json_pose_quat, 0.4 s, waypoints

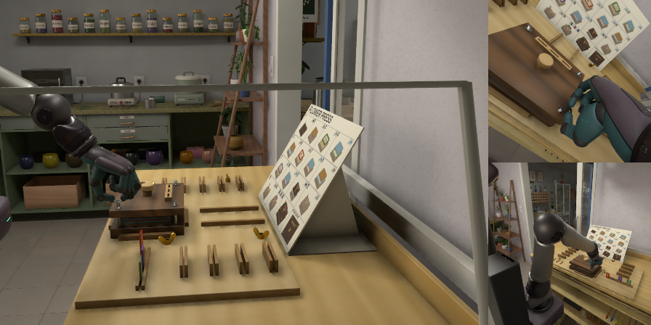R 456 -100 94, 2 0 -100, 99 12 2, 4, tips 18 33 107, 19 59 108, 7 44 65, -10 42 58, -22 41 52. Base. Camera 615 -1172 427, 10 97 -23, 99 -11 -1
{"arm": {"position": [0.456, -0.100, 0.094], "rotation": [0.009, 0.665, 0.747, 0.006], "gripper": 0.004, "thumb": [0.018, 0.033, 0.107], "index": [0.019, 0.059, 0.108], "middle": [0.007, 0.044, 0.065], "ring": [-0.010, 0.042, 0.058], "little": [-0.022, 0.041, 0.052]}, "base": [0.000, 0.000, 0.000]}

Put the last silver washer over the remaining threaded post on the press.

{"arm": {"position": [0.456, -0.090, 0.092], "rotation": [0.010, 0.656, 0.754, 0.011], "gripper": 0.000, "thumb": [0.018, 0.037, 0.105], "index": [0.019, 0.054, 0.106]}}
